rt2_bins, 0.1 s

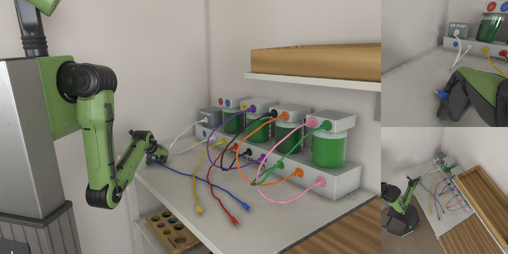R 454 -135 -2, 25 40 -88, 85 -53 0, 11, tips 18 28 106, 18 65 108, 6 43 74, -10 40 66. Base. Camera -625 -701 508, 90 32 -28, 32 -95 -6

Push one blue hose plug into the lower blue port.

0 128 128 128 128 128 128 241 128 128 128 128 126 128 128 128 128 128 128 128 128 128 128
